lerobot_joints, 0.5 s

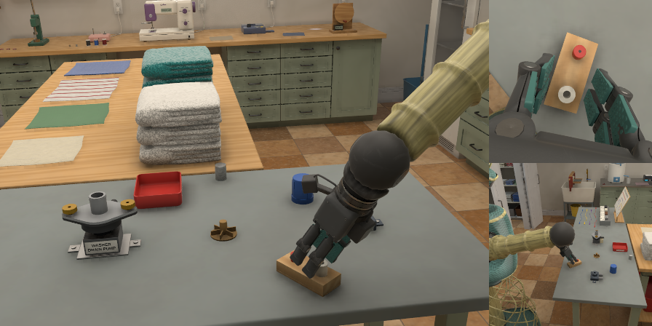R joints 114 26 53 129 58 52 92, 607 24 59, 41 20 -89, 41 -91 -1, 52. Torso joints 695. Base. Camera -74 411 563, 86 -33 -39, -37 -93 -3
{"j1.pos": 113.6, "j2.pos": 26.1, "j3.pos": 52.6, "j4.pos": 129.5, "j5.pos": 57.6, "j6.pos": 51.8, "j7.pos": 91.5, "grip.pos": 46, "t1.pos": 694.5, "forward.pos": 0.0, "left.pos": 0.0, "turn_left.pos": 0.0}

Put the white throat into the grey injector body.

{"j1.pos": 113.3, "j2.pos": 26.0, "j3.pos": 52.5, "j4.pos": 129.4, "j5.pos": 57.4, "j6.pos": 51.8, "j7.pos": 91.7, "grip.pos": 11, "t1.pos": 694.5, "forward.pos": 0.2, "left.pos": 0.0, "turn_left.pos": 0.0}
